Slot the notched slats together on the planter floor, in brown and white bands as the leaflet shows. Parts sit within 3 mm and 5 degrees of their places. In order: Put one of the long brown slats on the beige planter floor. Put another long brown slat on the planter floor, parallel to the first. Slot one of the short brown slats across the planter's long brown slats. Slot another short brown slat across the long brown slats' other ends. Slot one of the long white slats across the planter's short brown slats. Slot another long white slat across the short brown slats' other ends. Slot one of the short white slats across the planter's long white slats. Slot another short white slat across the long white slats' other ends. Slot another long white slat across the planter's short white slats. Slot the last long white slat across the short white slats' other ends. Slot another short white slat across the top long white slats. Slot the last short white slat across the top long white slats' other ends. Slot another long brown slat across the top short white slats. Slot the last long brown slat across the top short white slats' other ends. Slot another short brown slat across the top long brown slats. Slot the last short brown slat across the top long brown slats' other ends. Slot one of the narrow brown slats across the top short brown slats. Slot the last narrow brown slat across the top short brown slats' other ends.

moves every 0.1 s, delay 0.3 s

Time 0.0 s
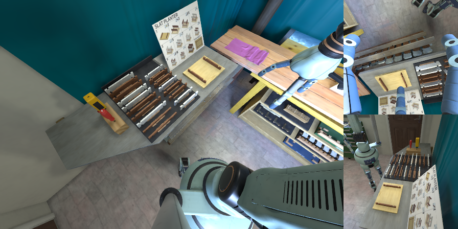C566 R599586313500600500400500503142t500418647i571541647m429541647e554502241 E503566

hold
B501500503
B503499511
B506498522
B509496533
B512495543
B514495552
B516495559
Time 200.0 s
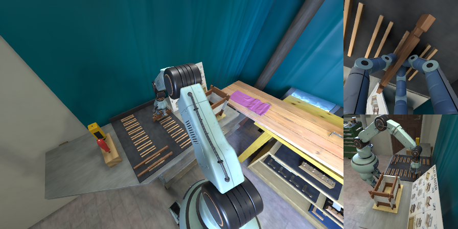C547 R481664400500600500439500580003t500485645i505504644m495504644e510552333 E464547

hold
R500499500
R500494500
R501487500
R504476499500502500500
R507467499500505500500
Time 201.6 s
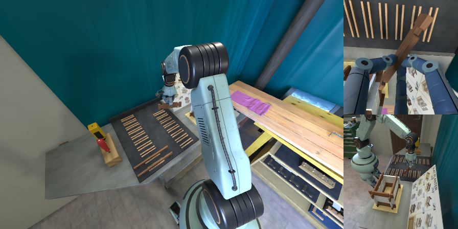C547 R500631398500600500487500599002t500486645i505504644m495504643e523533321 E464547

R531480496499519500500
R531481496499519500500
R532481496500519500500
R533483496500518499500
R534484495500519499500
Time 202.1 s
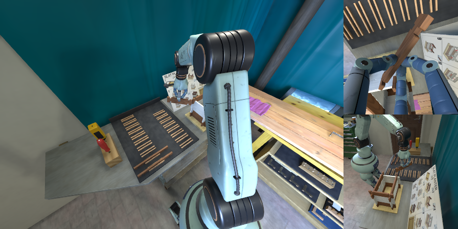C547 R517620396499600500524500597002t500486645i505504644m495504643e531526314 E464547

R533485495500519500500
R534486496500518500500
R535489496499518500500
R536493495499519500500
R534497496500518499500
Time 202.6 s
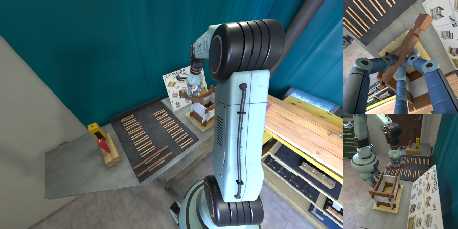C547 R535611394499600501556500583002t500486645i505504644m495504643e537522310 E464547

R524504497500514499500
R513509498500510500500
R505507500
R502502500500501499500
hold
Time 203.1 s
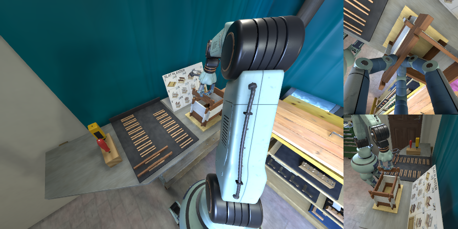C547 R550611392499600500578500563002t500486645i505504644m495504643e542521309 E464547

hold
R499503500500501499500
R499506501499501499500
R499507501499501499500
R500507500
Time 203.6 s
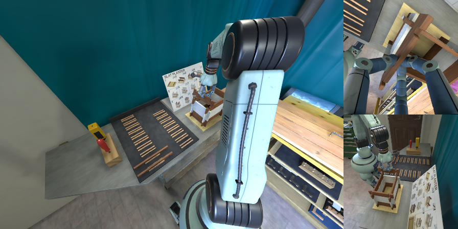C547 R551612392501600500579499561002t500486645i505504644m495504643e542522309 E464547

R500504500
hold
hold
hold
R500501499
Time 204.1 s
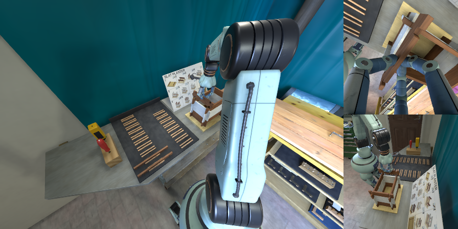C547 R551615392502600500579499561002t500486645i505504644m495504643e542522310 E464547

R500503499
R500504500
R500505501
R500505500
R500505500
R500504500
R500505500
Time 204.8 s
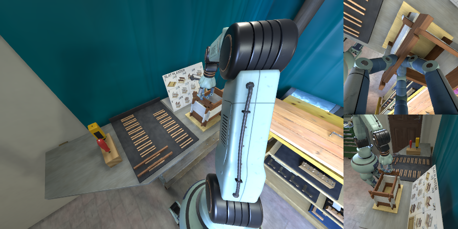C547 R551617392502600499579499561002t500486645i505504644m495504643e542523311 E464547

R500505500
R500505500
R500505500
R500505500
R500505500
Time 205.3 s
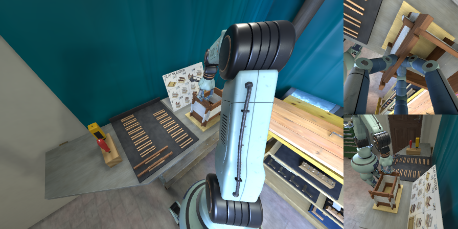C547 R551619392502600499579499561002t500486645i505504644m495504643e542523312 E464547

R500504500
R500502500
R500502500
hold
hold
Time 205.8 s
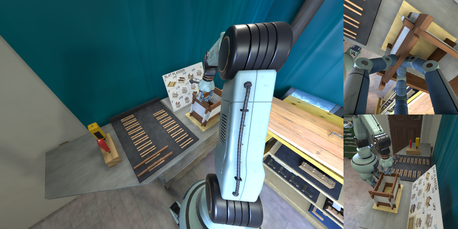C547 R551621392502600500579499561002t500486644i505504644m495504643e542524312 E464547

R500500500
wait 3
Rt500517491i481488485m519488485
R500501500t500503499i496498498m504498498
Rt500498500i502501500m498501500
Rt500496500i504502500m496502500
hold
hold
Rt500501500i501500500m499500500
Rt500504500
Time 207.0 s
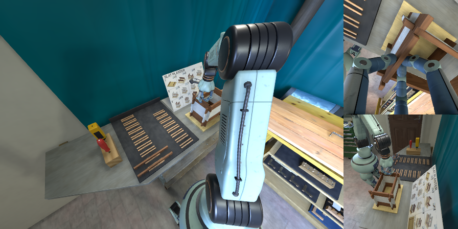C547 R551622392502600499579499561009t500482645i508506644m492506644e542524312 E464547

hold
Ri499500500m501500500
Rt500502499
R500498500t500496500i508504501m492504501
R500491500t500493501i512505502m488505502
R500484500500499501500t500492501i512505502m488505502
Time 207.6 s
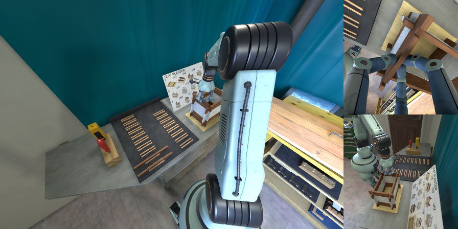C547 R551622392502600500579499561010t500484645i509507644m491507644e542524312 E464547

R500478499500497501500i506502502m494502502
R496478495500494500500i502501501
R487485485500491500500
R477496475499488500500
R470505467499484500500
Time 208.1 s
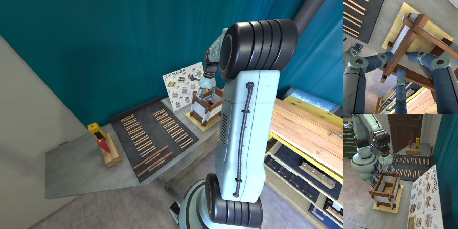C547 R550614392501600500577499563032t500476646i521512647m480512646e541521309 E464547

R467511463500482500500
R466514461500482500500
R466515461499482500500
R466517462499481501500
R467518463499481501500m499500500
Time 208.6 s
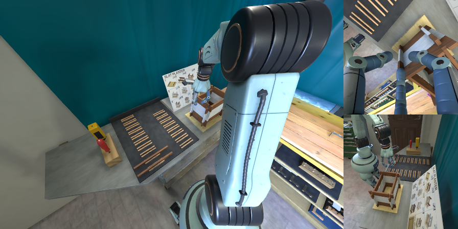C547 R536615375501600500557499582032t500475646i521512647m480512647e536515294 E464547

R467518463499482501500
R467519463500482501500
R467520463500482501500
R467520463499481501500
R468520464499482501500
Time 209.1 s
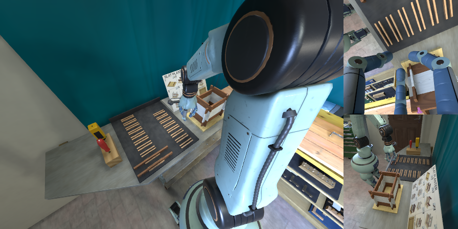C547 R518624354501600500525500597033t500475646i521512647m479512647e534512283 E464547

R467521464499482501500
R467522464499481501500
R468523465500481501500
R468523465500482501500
R468523465499482501500
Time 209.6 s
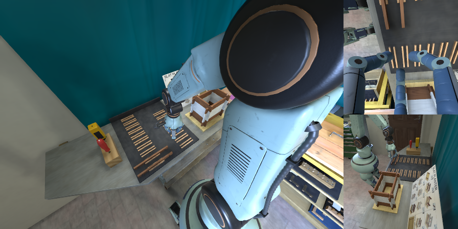C547 R500636333501600500489500599033t500475646i521512647m479512647e531511280 E464547

R468525465499482501500
R470526467499482501500
R473526472499484501500
R480523479499487501500
R489518488499491501500
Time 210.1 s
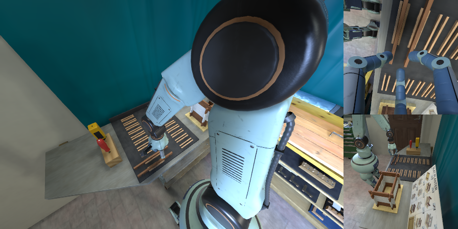C547 R483649313501600501455500589033t500475646i521512647m479512647e520514284 E464547

R496513496500495501500
hold
hold
R500500500
hold
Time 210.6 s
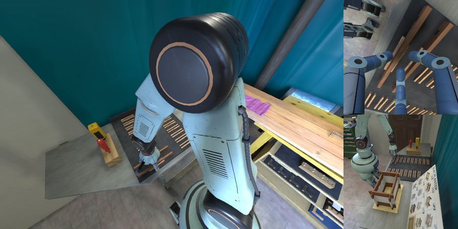C547 R476659305501600500439500579033t500475646i521512647m479512647e511518287 E464547

R499502500
R498508500
R498513500t500504501i497498500m504498500
R499515500
R499513501t500504500i497498500
